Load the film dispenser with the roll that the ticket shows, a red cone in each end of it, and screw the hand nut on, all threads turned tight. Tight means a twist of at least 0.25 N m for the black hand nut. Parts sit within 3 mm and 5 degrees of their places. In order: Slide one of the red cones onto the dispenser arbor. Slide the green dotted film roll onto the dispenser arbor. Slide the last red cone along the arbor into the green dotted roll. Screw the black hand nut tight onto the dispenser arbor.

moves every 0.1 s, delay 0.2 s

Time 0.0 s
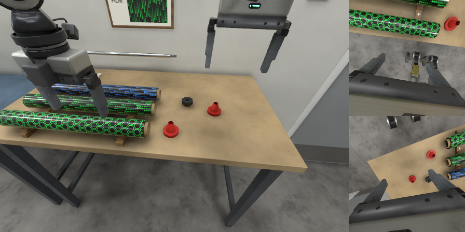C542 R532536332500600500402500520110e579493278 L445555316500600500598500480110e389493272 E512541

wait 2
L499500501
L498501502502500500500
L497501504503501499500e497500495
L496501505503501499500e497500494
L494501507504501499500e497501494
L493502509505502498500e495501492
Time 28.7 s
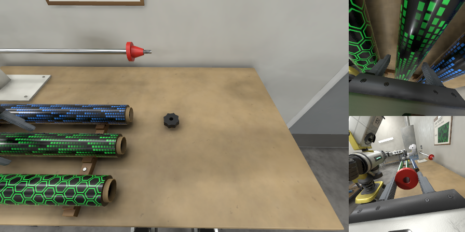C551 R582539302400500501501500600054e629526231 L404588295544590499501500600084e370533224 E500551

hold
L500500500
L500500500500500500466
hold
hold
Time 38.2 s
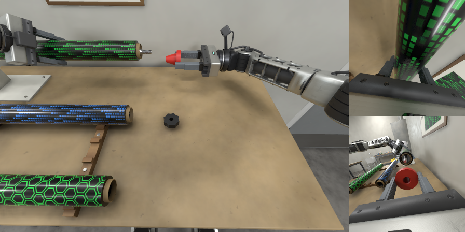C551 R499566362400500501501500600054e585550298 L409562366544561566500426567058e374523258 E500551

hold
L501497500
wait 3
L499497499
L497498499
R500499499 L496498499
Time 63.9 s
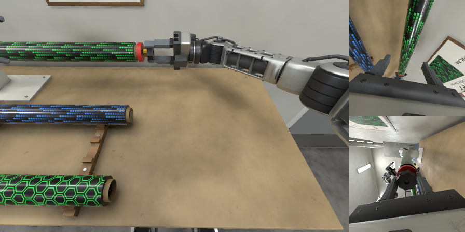C551 R476559362400500501500600509049e572544305 L396542342544561566501426568084e369527236 E500551

R499500500445500501500
R499500500445501501500
R499500500445501501500e499488502
R499500500445501501500
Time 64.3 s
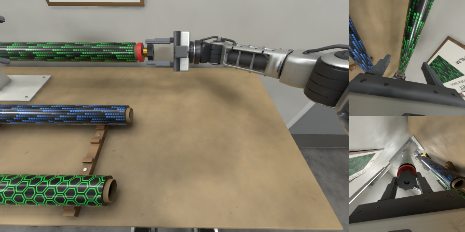C551 R476559362400500500500566425049e572540305 L396542342544561566501426568084e369527236 E500551

R500500500445501501500
R500500500445501501500
R499500500445501501500
R499500500445500501500e495488501
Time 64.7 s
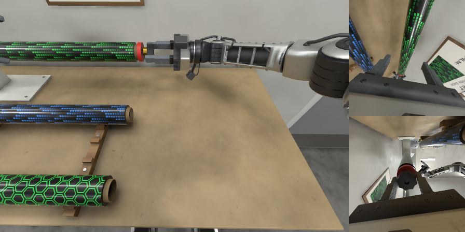C551 R476559362400500500500488401049e571535306 L396542342544561566501426568084e369527236 E500551

R500500500445500501500
R500500500445500500500
R500500500445500500500
R500500500449500500500
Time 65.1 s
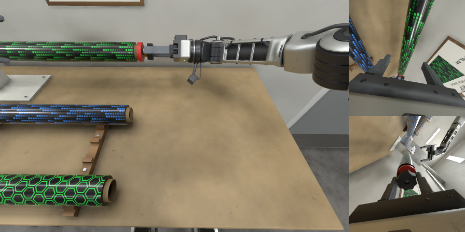C551 R476559362400500500500418442049e568531307 L396542342544561566501426568084e369527236 E500551

R500500500465500500500
R500500500483500500514
R500500500494500500500
hold
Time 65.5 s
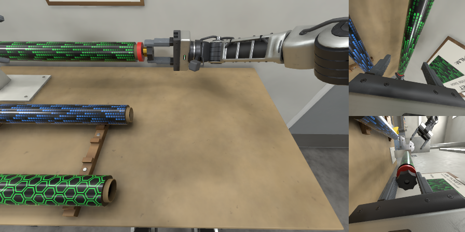C551 R476559362400500500500400491049e567529307 L396542342544561566501426568084e369527236 E500551

hold
R500500500504500499500
R500500500522500499500
R500500500541500500500e503505499
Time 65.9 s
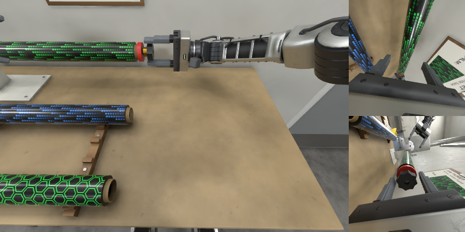C551 R476559362400500500500400492063e567529307 L396542342544561566501426568084e369527236 E500551

R500501500550500500500
R500500500552500499500
R500500500552500499500
R500500500551500499500e503505499
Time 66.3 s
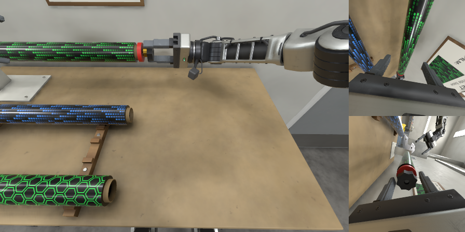C551 R476559362400500500500429429063e569532307 L396542342544561566501426568084e369527236 E500551

R500500501551500499500
R500500500552500500500
R500501500551500500500
R500500500551500499500
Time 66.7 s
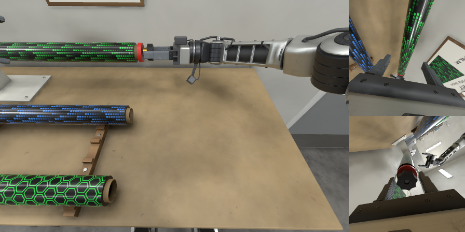C551 R476560362400500501499500400063e570536306 L396542342544561566501426568084e369527236 E500551

R500499500552500499500
R500500500552500499500e502507499
R500500500551500499500
R500499500551500500500
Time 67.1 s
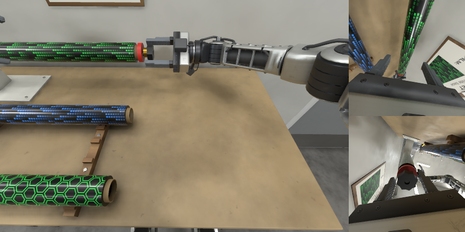C551 R476559362400500500500564423063e571540306 L396542342544561566501426568084e369527236 E500551

R501500500551500500500
R500501500551500499500
R500500500551500499500e500508498
R500500500552500500500
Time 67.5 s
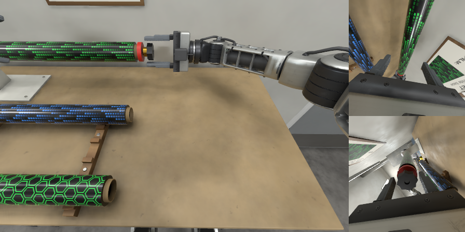C551 R476559362400500501500599490063e572544305 L396542342544561566501426568084e369527236 E500551

R500500500552500500500
R499500500551500499500
R499499500551500499500e500507497
R500500499551500500500
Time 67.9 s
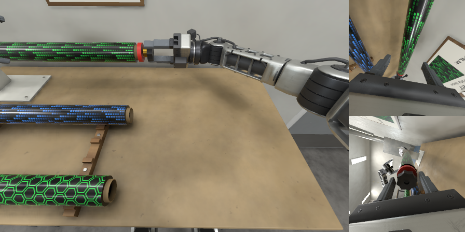C551 R476559362400500501500577563063e572549303 L396542342544561566501426568084e369527236 E500551

R500500500551500500500
R500500500552500499500
R500500500552500499500e499506498
R500500500551500499500
